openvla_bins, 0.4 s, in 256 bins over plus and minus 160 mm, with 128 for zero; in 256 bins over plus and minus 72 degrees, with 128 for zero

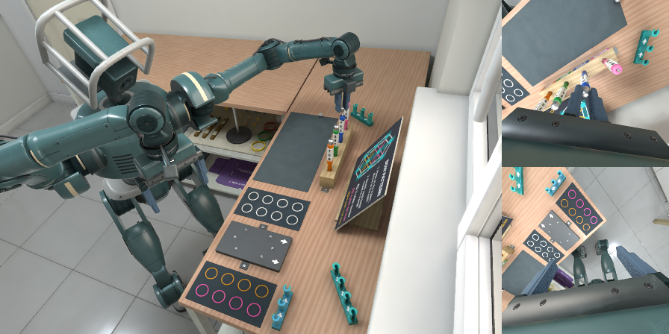R -152 53 753, 13 71 69, -80 49 -35, 110. L 295 -196 1140, 13 71 69, 92 -34 18, 15. Base. Camera 1638, -13 -71 -69

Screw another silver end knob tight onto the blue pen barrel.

128 128 128 128 128 128 255 131 133 128 128 128 128 0 128 128 128
